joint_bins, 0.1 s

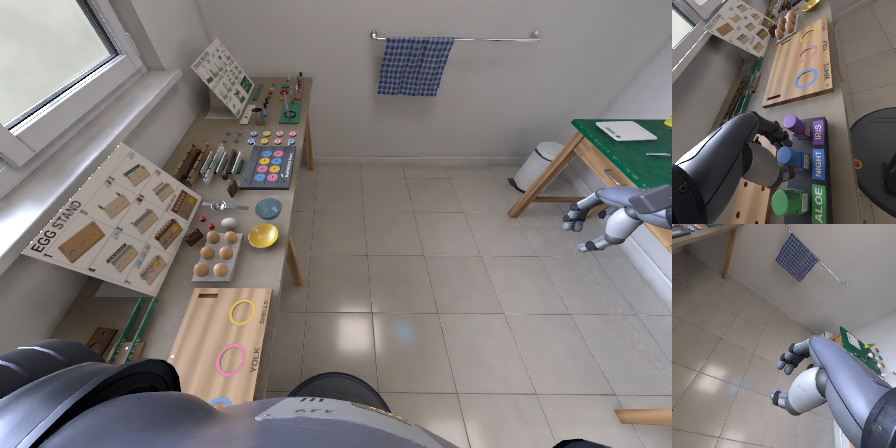R joints 79 94 -72 128 73 -65 39, 439 -381 1161, 0 0 -100, 100 0 0, 29, tips 15 25 124, 23 69 125, 6 69 125, -10 40 66, -22 39 59. L joints -58 45 -83 106 -77 -101 152, -166 235 872, 1 -2 -100, -79 -62 0, 23, tips 15 -28 125, 24 -65 125, 6 -66 126, -10 -40 66, -22 -39 60. Torso joints 819. Base. Head 9 53. Camera 124 12 1523, 60 9 -79, 15 -99 0

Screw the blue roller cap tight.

128 128 128 128 128 128 128 77 128 128 128 128 128 128 128 128 128 128 128 128 128 128 128 128 128 128 128 128 128 128 51 128 124 127 128 126 128 128 130 128 128 128 128 128 128 128 128 128 128 128 128 128
